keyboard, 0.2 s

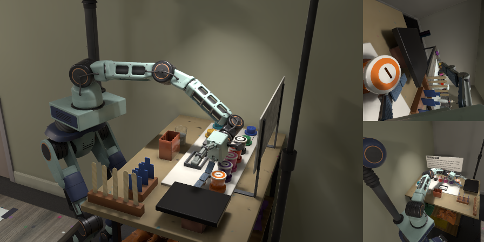R 67 677 1058, -52 29 -80, -11 -96 -27, 108. Base. Camera 775, 1 41 91, 100 -2 0

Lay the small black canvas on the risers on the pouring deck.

> a2 r1 s3 i1 q1 z10
